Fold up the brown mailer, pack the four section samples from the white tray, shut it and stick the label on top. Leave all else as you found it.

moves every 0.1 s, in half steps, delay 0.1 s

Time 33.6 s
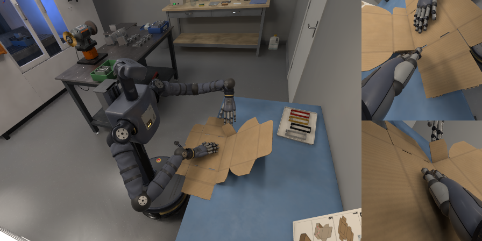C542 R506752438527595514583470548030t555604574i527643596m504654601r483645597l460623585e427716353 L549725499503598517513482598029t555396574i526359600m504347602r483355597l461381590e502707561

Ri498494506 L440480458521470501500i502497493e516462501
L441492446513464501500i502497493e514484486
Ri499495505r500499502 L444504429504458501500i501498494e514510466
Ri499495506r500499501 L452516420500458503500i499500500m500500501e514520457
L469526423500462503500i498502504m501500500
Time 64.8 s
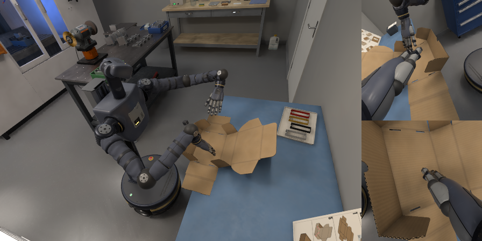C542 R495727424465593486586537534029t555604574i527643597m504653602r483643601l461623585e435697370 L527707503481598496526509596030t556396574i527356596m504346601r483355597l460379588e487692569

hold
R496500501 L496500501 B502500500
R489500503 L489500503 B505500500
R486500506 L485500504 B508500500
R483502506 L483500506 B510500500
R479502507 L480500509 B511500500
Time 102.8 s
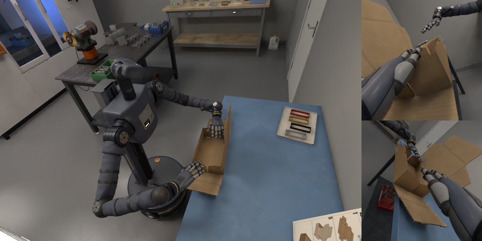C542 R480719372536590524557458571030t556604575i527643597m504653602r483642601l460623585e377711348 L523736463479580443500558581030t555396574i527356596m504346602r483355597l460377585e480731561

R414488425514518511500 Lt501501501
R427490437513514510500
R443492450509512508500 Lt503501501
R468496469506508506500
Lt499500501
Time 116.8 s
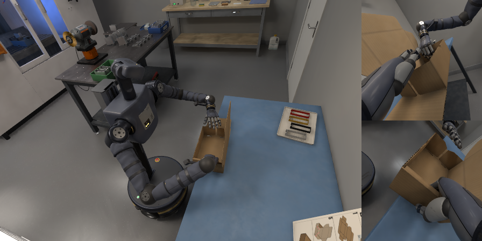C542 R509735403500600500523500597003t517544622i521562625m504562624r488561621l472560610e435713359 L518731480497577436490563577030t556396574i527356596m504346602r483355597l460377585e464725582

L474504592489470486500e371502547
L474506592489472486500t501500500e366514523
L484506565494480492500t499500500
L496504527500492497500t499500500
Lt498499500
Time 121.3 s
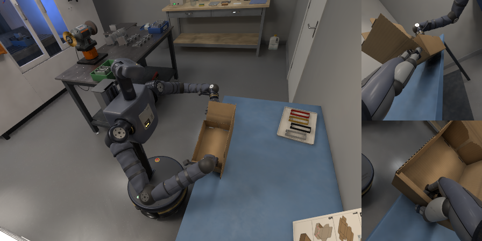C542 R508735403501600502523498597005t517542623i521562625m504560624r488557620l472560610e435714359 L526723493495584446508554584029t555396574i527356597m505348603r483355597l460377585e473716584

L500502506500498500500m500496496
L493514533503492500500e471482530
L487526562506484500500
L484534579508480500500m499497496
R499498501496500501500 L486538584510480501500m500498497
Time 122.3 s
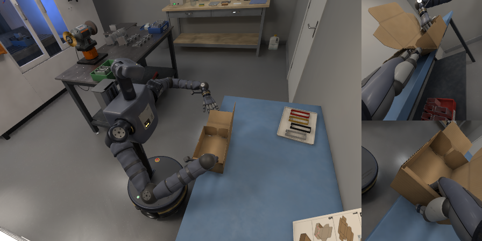C542 R508735404497600491523510597003t517543622i521562625m505561624r488559621l472560610e438711360 L523739523509590456483544588030t555396574i527357597m504347603r483355597l460377585e446710598

R503500508476500507500 L500508511
R504500507476500507500 Lm500499498
R503500508476500507500
R502500507479500507500
R500500506483500506500
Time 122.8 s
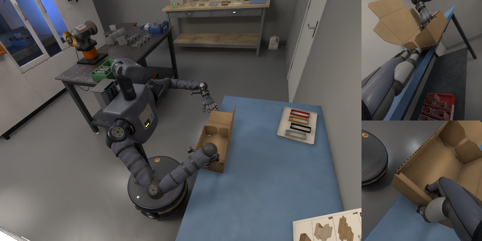C542 R509735405490595470521531593005t517541623i521561625m505561624r488557621l472560610e446707364 L523740524509590457481544588029t555396574i527357597m504349605r483355597l460377585e445710598

hold
hold
R500504500
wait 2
R500502500493500502500t501532482i499483494
L501500499
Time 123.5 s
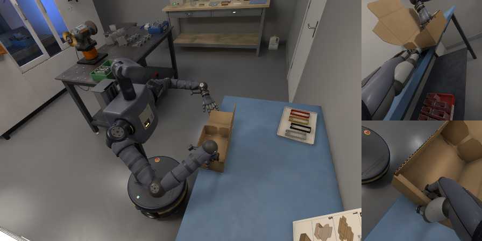C542 R509734406490594468521533592005t517541623i521561625m505561624r488558621l472560610e447706364 L522740524509590457481544588028t555396574i527357597m504349605r483355597l460377585e445710598

hold
L501500499
hold
hold
L507486493497504500500
L515470484496510499500
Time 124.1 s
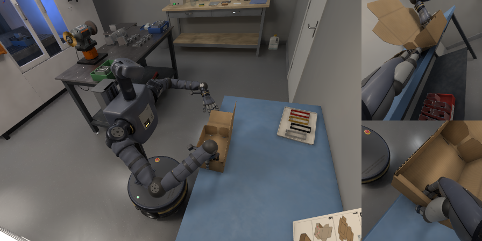C542 R509734406490594468521533592005t517542623i520562625m505561624r488558621l472560610e447706364 L523739523509590456482544588028t555396574i527357597m504349605r483355597l460377585e446710598

L519462477496512499500e545480499
L519462471496514499500e549478498
L516460463496516499500i499499499
L514460455494518500500
L513466446494518500500
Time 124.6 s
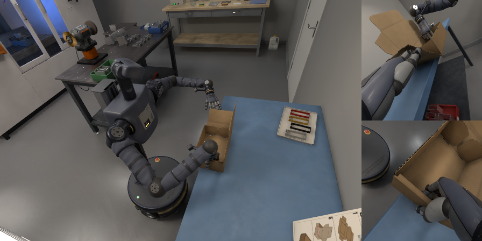C542 R509734406490594468521533592005t517542623i520562625m505561624r488558621l472560610e447706364 L528729514503588452496548588028t555396574i526357597m504349605r483355597l460377585e460706596

L509472439494516500500
L508480435494516500500m500497496
L508486435492514500500i501500500m500497495
L506492442492512500500m500496495
L505496452494508500500m500496494
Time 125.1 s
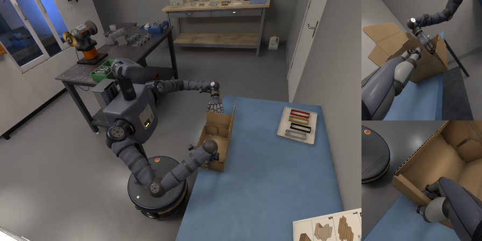C542 R509734406490594468521533592005t517542623i520562625m505561624r488558621l472560610e447706364 L529723497495585447508553584029t555396574i527356596m504349606r483355597l460377585e474713585

L502498472497504500500m500496494
Lm500496494
L500500500m500497493
hold
Lm500498494
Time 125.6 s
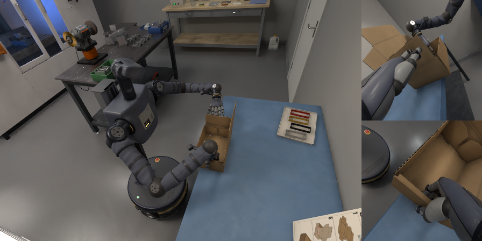C542 R509734406490594468521533592005t517542623i520562625m505561624r488558621l472560610e447706364 L530723493494584446510554583030t555396574i527356596m504347601r483355597l460377585e476714582

Li500501501m500501503
Lt512509506i499506507m500502505r500501501
Lt523535522i497517517m500512513r501507507l501501502
Lt512565540i495525521m500525518r502512511l503503504
Lt476587544i495531520m500536518r504528520l507509510
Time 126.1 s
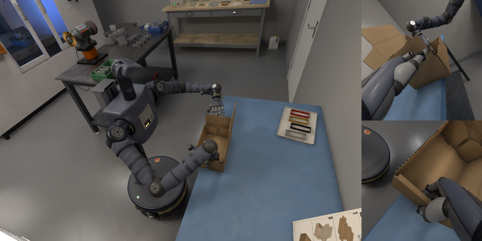C542 R509734406490594468521533592005t517542623i520562625m505561624r488558621l472560610e447706364 L530723493494584446509554583047t576426595i524371612m504358612r484361604l461378587e476714582

Lt442584529m500534513l510516515
Lt448556511i499513506m500518506r502517509
Lt472526499m500514503r501513505
Lt492511497m500507501l502503503
Rt501533481i500483494m500494498r500497499 Lt494504498m500504500l501500501
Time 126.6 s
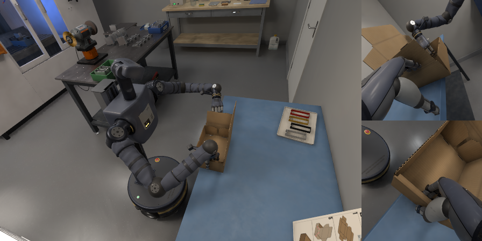C542 R509734406490594468521533592005t517542623i520562625m505561624r488558621l472560610e447706364 L530723493494584446509554583096t520510624i521395624m504395625r487391621l471395601e476714582

L500498497t495492500i500505501m500505500r500508501l502505503
L501492493500502500500t496483501i500511501m500512500r500513500l501510505
L504484487497504500500t499483501i500514500m500513500
L505478483497504500500t499486500i500511500m500512500r500511500l500511504
L505476480499506501500t500494500i500511500m500511500r500512500
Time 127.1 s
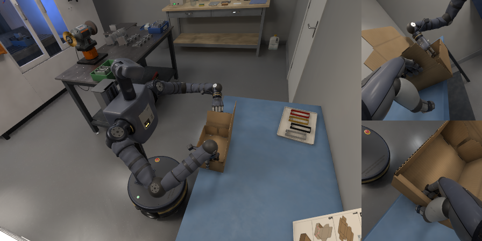C542 R509734406490594468521533592005t517542623i521562625m504561624r487558621l472560610e447706364 L530720491493583445511555583069t515494624i521410625m504410625r487406622l473409609e478715580

L507474479499506501500t500496500i500506500m500505500r500511500l499505501
L508472477497506500500i500504500m500504500r500505500l499500499
L507474476497506500500t500495500i501500500m499500500r500502500l499498499
L505474477499506499500t500490500i500502500m500501500l499497498
L502476475500506500500t499500500i500501500
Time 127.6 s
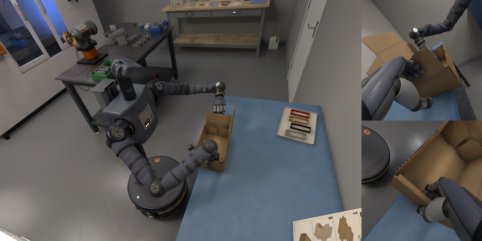C542 R509734406490594468521533592005t517542623i521562625m504561624r487558621l472560610e447706364 L532713485489582444516557581055t515486624i521416625m504418625r487416622l473418611e485715574

L501482473499506501500t500503500m500499500
L498488473e517496483
L495494470500504500500e514498486
L492498465499506499500
L488504458499506499500
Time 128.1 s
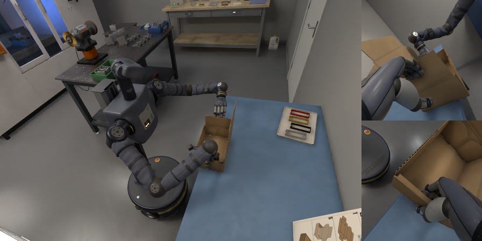C542 R509734406490594468521533592005t517542623i521562625m504561624r487558621l472560610e447706364 L531710477486582444520557579056t515489624i521418625m504417625r487416622l473418611e490715568

L485508455500504500500
L485514455501504501500
L490520465504502499500i500495500
L491526475508502497500
L494532480515502496500i500495500
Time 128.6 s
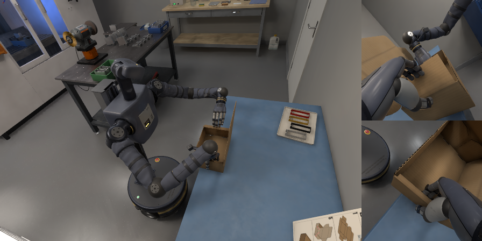C542 R509734406490594468521533592005t517542623i521562625m504561624r487558621l472560610e447707364 L528714467485584448523555581056t515489624i521418625m504417625r487416622l473418611e493717562

L496538482527502493500
L496542485546504487500i500499500
R500502500 L496542487561504481500i500501500
L497536489561502481500i500502500m500501501
L498528493549500484500
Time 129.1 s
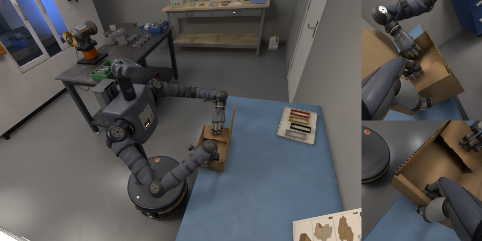C542 R509734406490594468521533592005t517542623i521562625m504561624r487558621l472560610e447707364 L527725464496599488530513594058t515489624i521416625m504416625r487416622l473418611e501709554

L500516497528500491500
hold
hold
L504510501500502500500t500498500i500502500r500502500l499494498
L506520500500506500500t500495500i500505500m500501500r500505500l499496498
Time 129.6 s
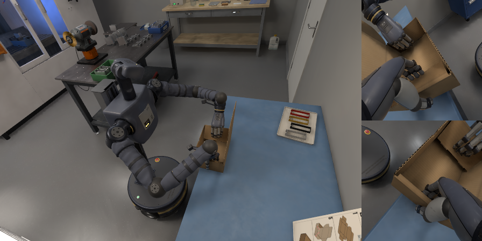C542 R509734406490594468521533592005t517542623i521562625m504561624r487558621l472560610e447707364 L527727464500600500531500595057t515489624i521417625m504416626r487416622l473417611e504707551

L506524500500510500500i500505500l499497498
L506524500500510500500t500495500i500499500r500505500l499498498
L506522500500508500500t500496500i500498500r500505500
L504516501500506500500t500496500r500505500
L503510503t500497500r501500500l500503499
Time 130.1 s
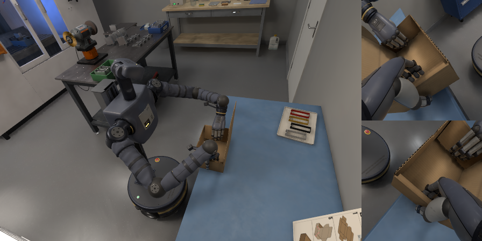C542 R509734406490594468521533592005t517542623i521562625m504561624r487558621l472560610e447707364 L528733464500600500538500593050t515483624i521418625m504417626r487423622l472415609e503708550

L503506503t500497500r500499500l500506500
L501504504t500501500r500499500
L503504506t500494499i500504500m500503499r500501500
Rt501533480i500484495m500495499 L503504506
L503502508i500505500l500501500
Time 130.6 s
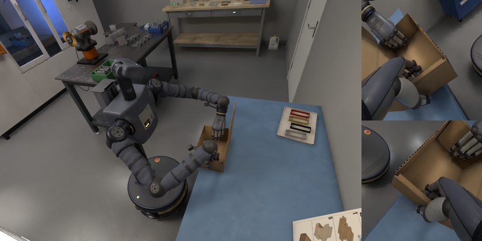C542 R509734406490594468521533592005t517542623i521562625m504561624r487558621l472560610e447707364 L529734465500600500539500592043t515477624i521419625m504419625r488423622l472421609e503709550

L503500508t500496500i500505500m500503500l500502500
L504500507t500497500
L504500507l500502500
L503498508499500501500t500498500i500505500m500503500r500501500l500503500
Lt500498500
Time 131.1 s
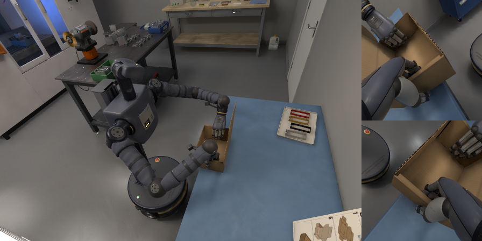C542 R509734406490594468521533592005t517542623i522562625m504562624r487558621l472560610e447706364 L529734467500600499539501592037t516473624i521421625m504421625r488423622l472424609e502709552

Lt500498500i500505500m500503500r500501500
R500500500500500500500 L500500500t500496499i500506499m500503499r500501500l501502500
Lt500495499i500507499m500504500r500501500
L501500504497500500500t500494499i500507499r500502500l500502500
L503500508t500494499m500503500l500502500
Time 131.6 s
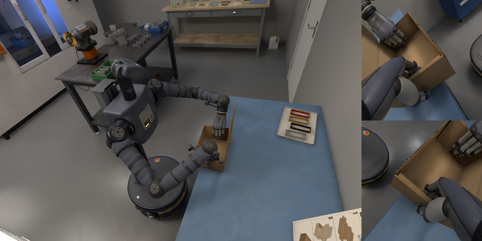C542 R509734406491595470522532592005t517542623i522562625m504561624r487558621l472560610e446707364 L530734467499600498539502592029t516469623i521426625m504426625r488425622l473427609e502709552

L503498508496500501500t500493498i500507499m500504499r500502500l500502500
L503498508496500501500t500493498i499509499m500505499r500502500l500502500
L503498508t501493498i499510499m500506499l500502500
L502496507499500501500t501493498i499511498r500502499
L501498504499500501500t501491497i500513497m500507498r500503499
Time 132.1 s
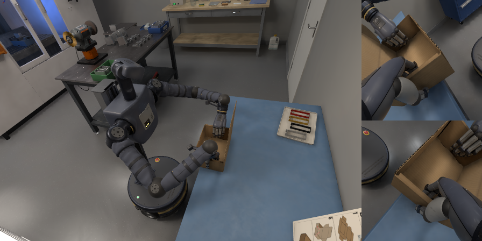C542 R509734406491595469521532592005t517542622i522562625m504562625r487558621l472560610e447707364 L530734469498600495539505592025t516465622i521426626m504426626r488427622l472430609e501709554

Lt501490497i500514497m500508498l500501500
L503498503t501489497r500502500
Lt501488496m501508498
Lt501487496i500514497
Lt501487495i499515496m501509497r500503500
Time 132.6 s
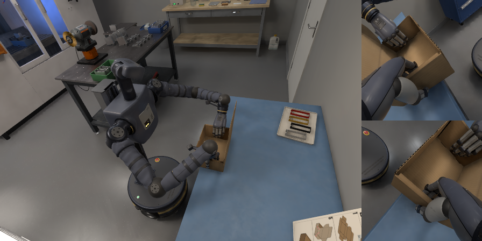C542 R509734406491595469521532592005t517542622i522563625m504562625r487558621l472560610e447707364 L530734469498600495539505592023t516464623i521426625m504427625r488428621l472430609e501709554

L500500503503500497500t501485494i499516496m500510497l500501500
L500502503507500496500t501484494i499517496
L501504501510500496500t502483493r500503499
L500506500513500496500t502483493i500517496m500509497r500503499
L500510500513498496500t502482493
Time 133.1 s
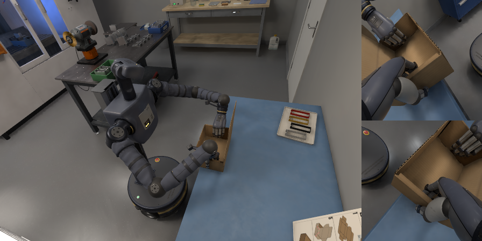C542 R509734406491595469521532592005t517542622i522563625m504562625r487558621l472560610e447707364 L530734469501600501539499592020t516464622i521429625m504429624r488431621l472431609e502708553

L501514501513498496500t502480492
L501518501513500496500
L501520501511500497500t503478490i499517496m501508498
Lt503476489
hold
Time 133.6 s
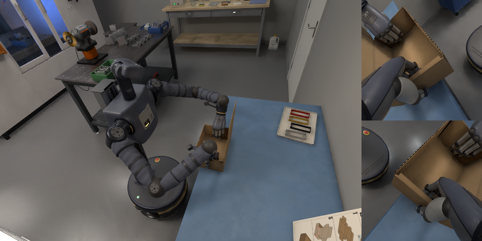C542 R509734406491595469522532592005t517542622i522563625m504562625r487558621l472560610e447707364 L530734468504600507538492592019t516464623i521430625m504430624r488431621l472431609e504707551

Lt503474488i499517495m500508498r500502500
L501520504
Lt503473487i500518495m500508498
Lt504472486r500502500
hold
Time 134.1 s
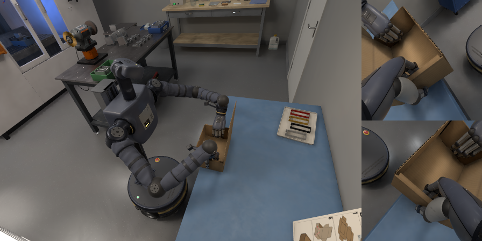C542 R509734406491595469522532592005t517542622i522563625m504562625r487558621l472560610e447707364 L530735469504600508538491592014t516462622i521433624m504433623r488433621l472431609e503707551

L501518501i499516496r500503500
Lt504472487i499517496m500507499l500502500
hold
Lt504472486i499516495r500503500l500503500
Lt503476488i499514495m500506499r500503499l500504500
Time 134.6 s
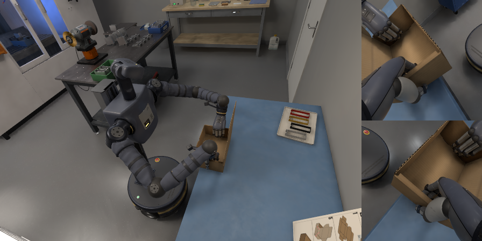C542 R509734406491595469522532592005t517542623i522562625m504561624r487558621l472560610e446707364 L530735469504600509538491592004t516457620i521438624m504437623r488436621l472433609e503707551

Li499516495r500503499
R501502499500500500500 Lr500503499
R499502499508502497500 L499516496r500502500
R497502497520504494500 L499518496
R496502499525506491500 L499520496
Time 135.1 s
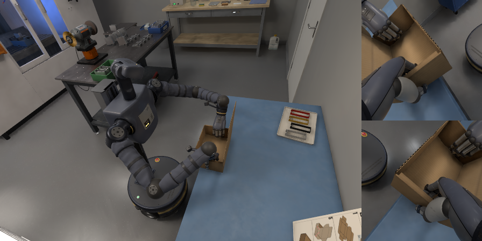C542 R508734406493597477524524594004t517542623i522562625m504561625r487558621l472560610e443709362 L530735469504600508538491592004t516457621i522438624m504438623r488438621l472437609e503707551

R496504499528506491500 L499524496
R499504499524504493500t502533480i498485495m500495498r500495498 Lt503474486r500503500
R500502500520504494500 L499526499
hold
Lr501504499
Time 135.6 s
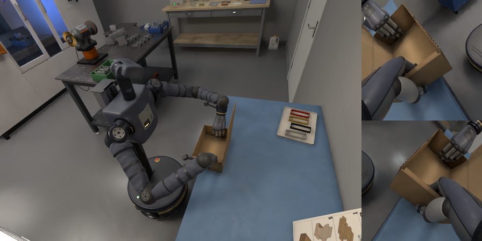C542 R507735406499600497529504596004t516543622i521562625m504561625r487559621l472560610e435714360 L530735469504600508538491592004t516457621i522439624m504438623r487439621l472437609e503707551

Ri499484494
hold
Rt501522489i500489497m500496499r501496498 L500524497t502482492i499510497m500503499r500502499
R503500506t500505498i500497499m500499500r500499500 L500520497500502503500t500496499i500502500m500501500r500501500
R502500507500502500500t500499500i500501500m500501500r500501500l500501500 L500514497497504503500t500501500i500499500m500499500r500499500l500499500
R499502507t500498500i500503500m500503500r500503500l500503500 L501504499493504504500t500502500i500497500m500497500r500497500l500497500
R500488506504504499500t500498499i500504500m500504500r500504500l500504500 L503478497487500507500t500502499i500496500m500496500r500495500l500496500
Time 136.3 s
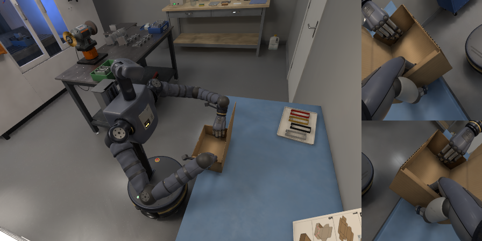C542 R507735407499600497530504595009t516539623i521563626m504562625r487561621l472561610e435714360 L530736469503600505540494591008t516461622i522437624m504437623r488438621l472436609e503708551

R504448501517510494500t500495500i500506500m500506500r500506500l500507500 L506438497477494509500t500506500i500494500m500494500r500493500l500492500
R508412497525512491500t499487500i499509499m500508500r500508500l501509500 L508410497473490510500t499512501m500495501r500494501
R503408494517506494500t499486500i499509499m500507500l500508500 L507410501t499514502i500497501m500497502r500495501
R497428489t499487500i499506499r501504500 L506428508496498501500t499509502i500498501m500498502
R493458479t500493501m500499500 L509458520
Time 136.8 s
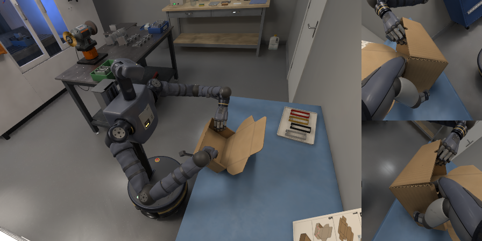C542 R508716406504599510535490593037t515523623i521577625m504572625r487570622l473572610e436710357 L532716468497599490536510593030t515475623i522430625m504430625r488430622l472428609e504704552

R490486473t500500501i500499500 L510486527t500501501i499500500
R493506479t500503501i500497500 L507504521
R496516487t500504500i500496500m500495499 L504514513r500501499
R497518489m501493499r500496499 L504516510i500504500l501500500
R500522489i501495501l500499499 L504520510m500503499r500503499
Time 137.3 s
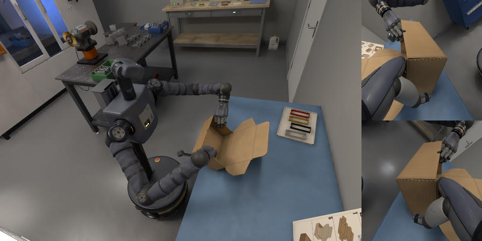C542 R506715404504599509535490593037t515523624i520576625m504574626r487573622l472573610e435709356 L533715471497600490536510593034t515476624i521427626m504428626r488428622l472427609e504703554

R501524487i501495501m501492498r500495499 L509522508i500505500m500504499
R503524486501502501500i501495500 L511522508i500505499
Ri500495500m500493498 L511520508i500506499r500504500
Rr500496500 Lm501505499l500501500
R504520484m499493498 L511518508i500506499
Rr500496500 Lr500504499
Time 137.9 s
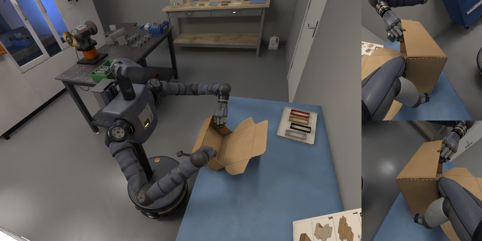C542 R506716404505599509535490593033t515524624i521572626m504571625r487571622l473573609e434710356 L532716471498599490536510593033t515476624i521428626m505429626r487429622l473427609e504704554

Rt500504500m500498499r500498500 Lt500495500i500503500m500502499r500502499
R506518489500502503500i500498499m500499500r500499500 L509516506503500503500i500501500m499501500r500501500
R506516491499500504500t500504500m500499500r500500499 L507514501504500501500t500495500
R506512497497498503500t500504500m500499500 L504510499504500501500t500495500m500501500r500501500l499500500
R503504503497498503500i499500500m500499500r500499500 L499504496506502500500t500496500r500501500l499500500
R500500508496498501500t500503500r501500500l500500501 L496500493504504499500t500496500l500499500
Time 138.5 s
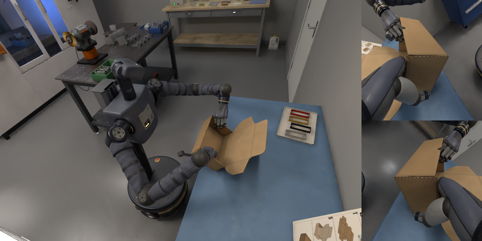C542 R507717404503600506534493594028t515529624i521572625m504572625r487572621l473572609e436709357 L532717471497600493537507593027t515470625i521428626m504428626r487428622l472427609e504703553

R500498511496498501500t500503500 L493496490504504499500t500496500l501500500
R502496513494498503500t500503500r500501500 L493494490506502497500t500496500
R502496510494496503500t500503500 L493494490506502497500t500496500
R502496510496496501500t500503500i501499500 L494496492504502499500t500496500
R500498508496498501500t500500499m500499500l500501500 L496498493504502499500t500496500
